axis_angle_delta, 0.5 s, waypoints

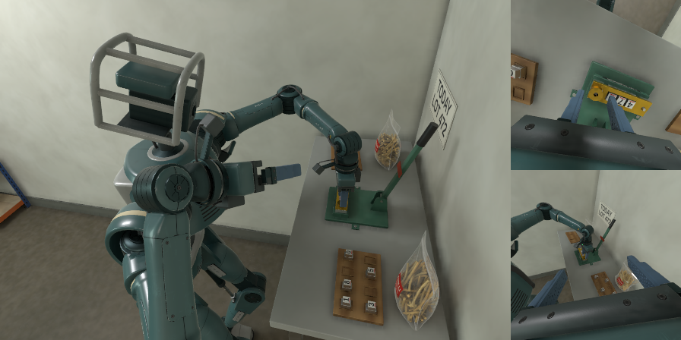R 307 -165 1332, 52 75 -42, 85 -38 36, 110. L 479 178 966, 0 0 -100, -4 100 0, 43. Base. Camera 394 -600 1671, -19 78 -60, 98 17 -10

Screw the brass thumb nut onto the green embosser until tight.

right position: 0.0 0.0 0.0
left position: -3.5 0.5 6.6; rotation: -0.01 0.93 0.36 0.1
